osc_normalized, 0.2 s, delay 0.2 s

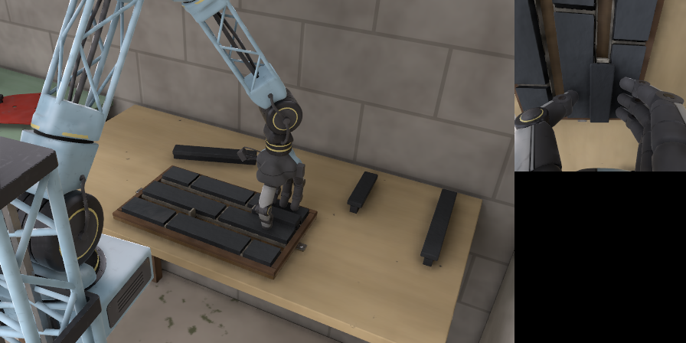R 523 -255 57, 4 0 -100, 99 -11 4, 69, tips 0 -51 176, 30 42 178, 0 42 178, -30 42 178. Base. Camera -466 -561 836, 79 29 -54, 36 -93 2

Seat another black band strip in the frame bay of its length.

[0.051, -0.118, 0.109, -0.001, 0.001, -0.128, 0.16, 0.000, 0.015, 0.000, 0.000, 0.000, 0.000, 0.000, 0.000, 0.000, 0.000, 0.000, 0.000, 0.000, 0.000, 0.000]
